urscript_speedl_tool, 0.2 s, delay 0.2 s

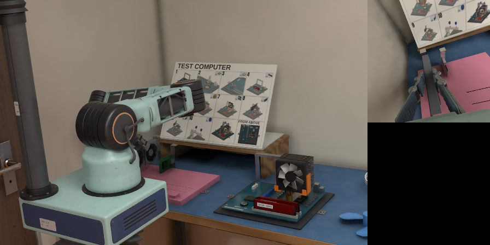R -200 616 1980, 37 71 61, 83 4 -55, 23. Base. Camera 726, -2 27 96, 100 8 0

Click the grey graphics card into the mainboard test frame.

speedl(in_tool([0.048, 0.195, -0.094, -0.04, 0.00, -0.05]), a=5)
rq_move(230)
set_base([0.000, 0.000, 0.00])
